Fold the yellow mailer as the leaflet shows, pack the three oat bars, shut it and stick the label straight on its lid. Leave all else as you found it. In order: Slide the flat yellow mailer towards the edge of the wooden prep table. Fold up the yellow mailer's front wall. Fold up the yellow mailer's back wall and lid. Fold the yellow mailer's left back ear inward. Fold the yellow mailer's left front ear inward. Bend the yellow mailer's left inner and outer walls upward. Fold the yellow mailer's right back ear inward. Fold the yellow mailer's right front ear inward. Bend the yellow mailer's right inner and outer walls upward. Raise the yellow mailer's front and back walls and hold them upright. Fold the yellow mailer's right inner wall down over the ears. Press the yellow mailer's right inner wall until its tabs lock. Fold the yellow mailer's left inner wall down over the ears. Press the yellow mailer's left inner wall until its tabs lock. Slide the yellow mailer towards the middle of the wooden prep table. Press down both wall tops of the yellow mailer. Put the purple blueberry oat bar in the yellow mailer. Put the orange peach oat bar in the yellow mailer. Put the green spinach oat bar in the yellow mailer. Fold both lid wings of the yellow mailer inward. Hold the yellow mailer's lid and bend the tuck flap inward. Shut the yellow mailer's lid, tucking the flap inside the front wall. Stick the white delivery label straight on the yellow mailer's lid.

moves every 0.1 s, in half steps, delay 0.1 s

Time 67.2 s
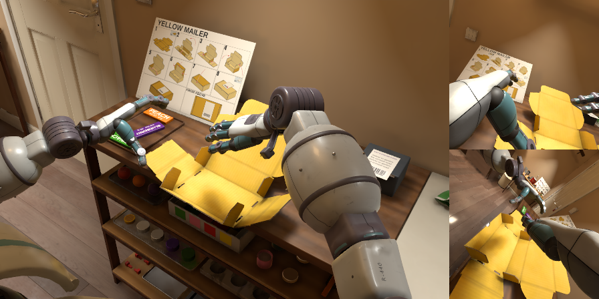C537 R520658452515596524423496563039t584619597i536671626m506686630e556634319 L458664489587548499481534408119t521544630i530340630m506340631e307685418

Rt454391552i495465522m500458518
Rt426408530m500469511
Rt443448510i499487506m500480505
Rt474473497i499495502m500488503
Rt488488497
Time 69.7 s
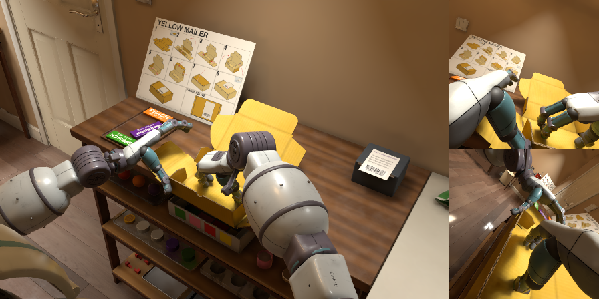C537 R502692462516596524423497563086t518504653i529610655m506611654e547650328 L476681482586550497478533408119t516545630i530340630m506340631e324696413

Rt507500501 L520512513477508515500e504460565
R504526499500502502500i501503500 L517516509473510514500t510500500
Rt508500501i502503500 L515518507472510512500t510500500
L513522506472510512500
Rt509500500 L513522506474512512500
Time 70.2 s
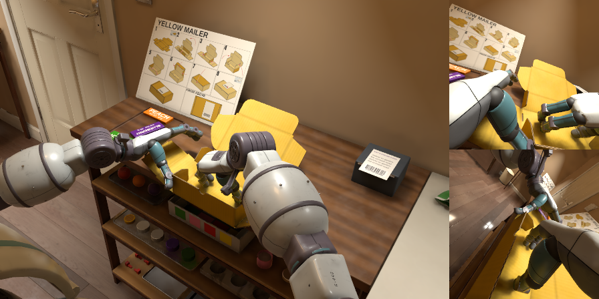C537 R502691462516596524423497564085t519505653i529610655m506611654e547650328 L479686483579557476464511407119t522545629i530340630m506340631e323684430

Ri502504499 L513520506476514510500
Rt510500500 L516516503479516507500t504499500
Ri502503500 L514512500484520501500
Rt511499501 L514508498486522498500t501498501
L517508497488522496500t500498501
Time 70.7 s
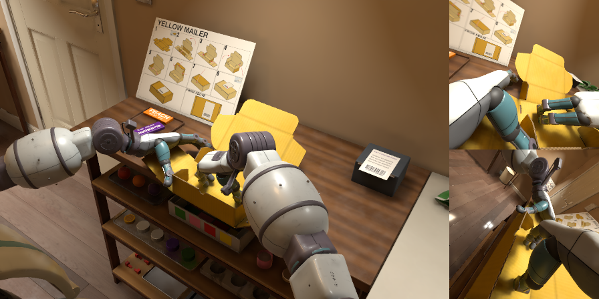C537 R502692462516596524423497564085t519505653i530611654m506611654e547650328 L481690482570554453448493415119t526545630i530340630m506340631e326676440

Rt511499501 L514506498490520496500t499498500
Rt511499501 Lt498499500
Rt512499501 L504502503t498499500
R502526498 L504502503500500500500t499500499
L504502503t499500499
